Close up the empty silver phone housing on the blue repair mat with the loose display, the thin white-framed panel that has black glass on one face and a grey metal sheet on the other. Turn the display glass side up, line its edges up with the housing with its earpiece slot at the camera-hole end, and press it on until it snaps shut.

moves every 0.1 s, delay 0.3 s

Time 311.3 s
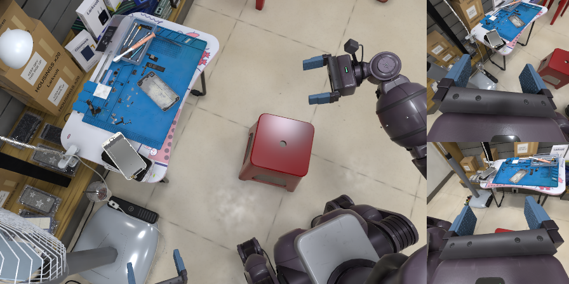C574 R557684346404528494495505600094e638675270 L461687237467536587593527525094e496619129

hold
R500504499 L500503499
R501512498499500500500e506508501 L501509498499500500500e494500503
R501521498498500499500e510516503 L501517498498500499500e489501507
R501529498e512523504 L501524499e485503510
R500529500499500500500e510524504 L500528500e482506513
R501528498e509524503 L501528498500500500500e484507514
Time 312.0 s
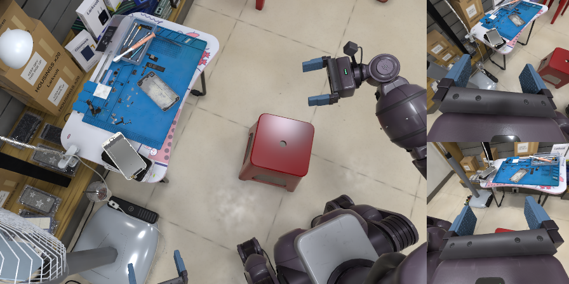C574 R558687345404528493495506600094e639675270 L462690236467537587593527524094e495619129

R501526500e508524503 L500525499499500500500e485508513
R500522500500500500500e508523504 L500522500e487507513
R500521499e507523504 L500521500e488508512
R500520500e507522504 L500520501e489509512
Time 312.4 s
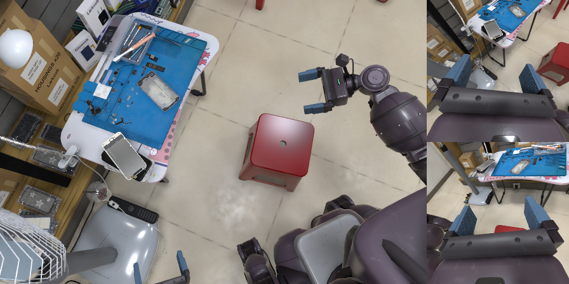C574 R558700345405529493495508600094e643685271 L462701236467539586593526524094e489621134

R500519501e507522504 L500520501e490510512
R500518501501500500500e508521505 L500520500501500500500e490511512
R499518501e508521506 L500520501e491512512
R499518502501500501500e508521507 L499520502501500500500e491514512
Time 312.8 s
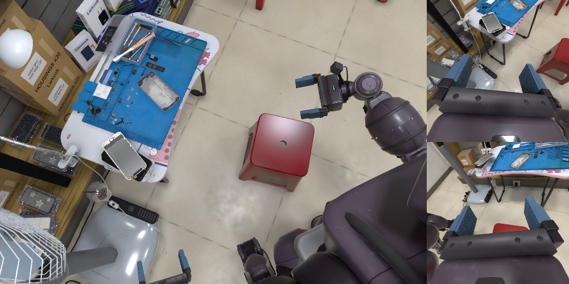C574 R558709345405529493495509600094e646694273 L462710236467539586593526524094e484624139

R499516503501500501500e509520508 L499519503501500501500e491514511
R499512503502500501500e510519509 L498514503502500501500e492512510
R498504503e510512510 L499508503e495508506
R499500502501500501500e507504507 L499502502501500501500
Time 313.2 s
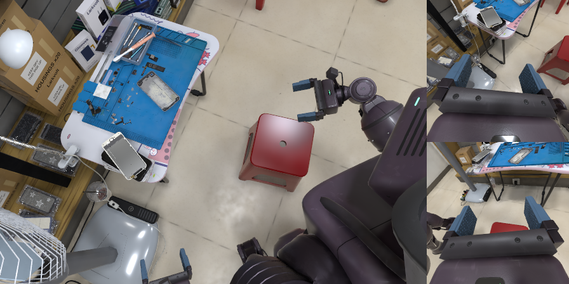C574 R558716345404529493495507600094e649702275 L462718236467539586593526524094e480629143

hold
L500501499500500500500
hold
hold
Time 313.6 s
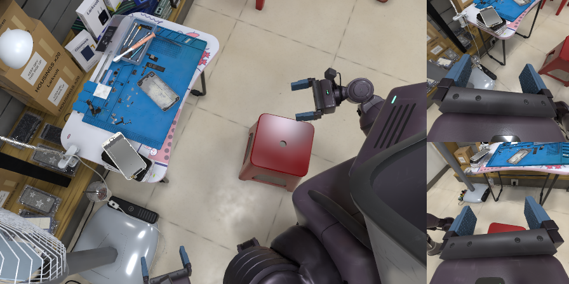C574 R557717346404528494495505600094e653708279 L461721237466536587593527525094e478632146

L500500500495505513500
L500500500490512527500
L500500500485517540500
L500500499482520547500
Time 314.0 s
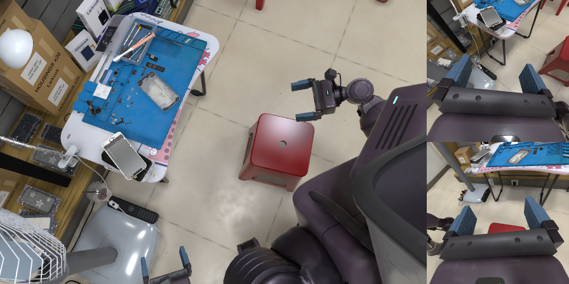C574 R557718346404528493495505600094e653707279 L461721237467536587593528524094e478633146

L500500499481521551500
L500500499481522551500
L500501500481522551500
R500500500 L500500500480521551500
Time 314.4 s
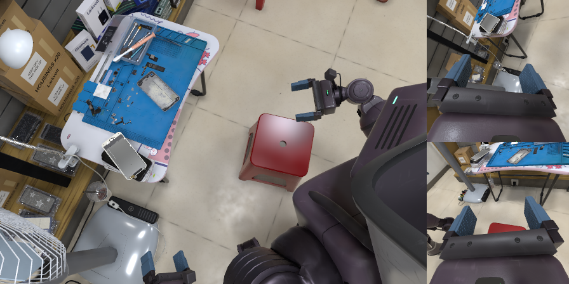C574 R557718346404528493495505600094e653707279 L461721237467536587564576493094e486635144

L500500500480521552500
L500500499480521551500
L500500499481522551500
L500500500481522551500
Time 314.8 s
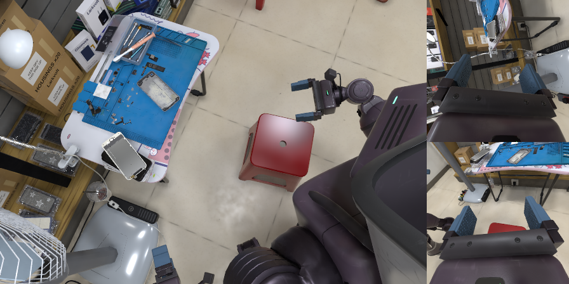C574 R557718346404528493495506600094e653707279 L461721237467537587493591459094e498639142

L500500500481522551500
L500500500480521551500
L500500500480521551500
R500500500501500500460 L500500500481521551500
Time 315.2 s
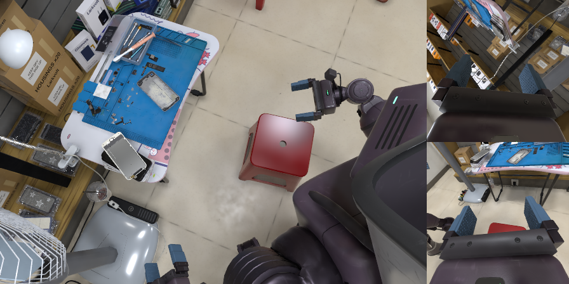C574 R557718346404528493495505600094e653707279 L461721237467536587426547452094e507643141

R497498500505499501460 L499500500481522551500
R494495499509497502460 L500500499481521551500
R491492498514496502500 L500500500480521551500
R490491498517495503460 L501500500481521549500
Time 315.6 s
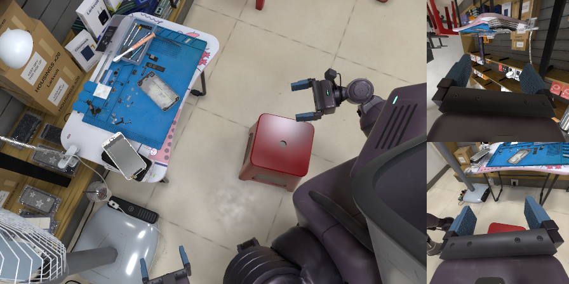C574 R557718346404528494495504600094e653707279 L461721237467536587407473476094e515647142

R490491498518495503460e499501503 L500500500483519544500e520511507
R489491498518495503471e496502504 L500501500486515536500
R489491498518495503500 L499501502488510526500
R489490498518495504500 L498501504489506518500
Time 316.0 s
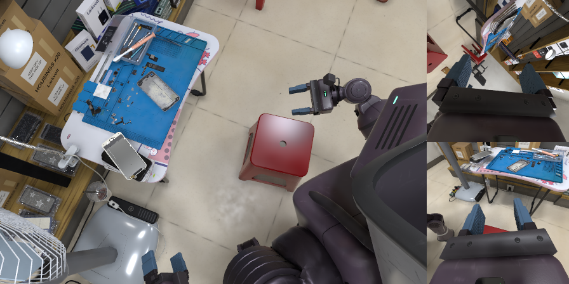C574 R554714345404525493489484598050e652708280 L461721237467537587446417514094e523651144

R489490498518496504500 L498501506489505514500
R489491498519496504500 L498501506488505514500
R489491498519496503500 L498501507487505514500
R490491499518496503500 L498501506487505514500
